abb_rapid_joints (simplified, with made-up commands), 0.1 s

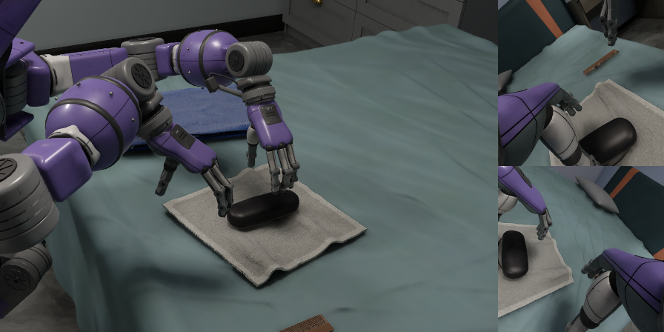R joints 152 11 -85 101 -112 95 -92, 589 79 155, 0 0 -100, 100 0 0, 96, tips 15 -12 123, 21 106 124, 4 106 125, -13 107 122. L joints 128 57 -64 87 95 -72 -18, 672 255 108, 0 0 -100, -70 71 0, 85, tips 15 3 124, 21 -97 125, 4 -97 125, -12 -97 122. Torso joints 22. Camera 875 -737 767, -19 82 -54, 97 26 5
T_ROB_R: MoveAbsJ [151.5,10.9,-85.0,101.0,-112.3,94.6,-91.8], v10, fine, tool0;
T_ROB_R: g_MoveTo 96.0;
T_ROB_R: Set_thumb [14.9,-12.0,123.1];
T_ROB_R: Set_index [21.1,105.6,124.2];
T_ROB_R: Set_middle [3.9,106.3,125.3];
T_ROB_R: Set_ring [-12.6,106.7,121.6];
T_ROB_L: MoveAbsJ [127.9,57.3,-64.3,86.6,94.9,-71.7,-18.1], v10, fine, tool0;
T_ROB_L: g_MoveTo 84.9;
T_ROB_L: Set_thumb [15.2,3.1,124.3];
T_ROB_L: Set_index [21.0,-96.9,125.1];
T_ROB_L: Set_middle [4.1,-96.6,125.2];
T_ROB_L: Set_ring [-12.4,-97.4,121.5];
Set_torso [22.3];

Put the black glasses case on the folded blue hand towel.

T_ROB_L: MoveAbsJ [126.3,57.6,-64.3,86.9,94.5,-70.3,-18.6], v80, fine, tool0;
T_ROB_L: g_MoveTo 85.0;
T_ROB_L: Set_thumb [15.3,3.0,124.5];
T_ROB_L: Set_index [20.9,-97.0,125.1];
T_ROB_L: Set_middle [4.1,-96.0,125.3];
T_ROB_L: Set_ring [-12.5,-97.9,121.6];
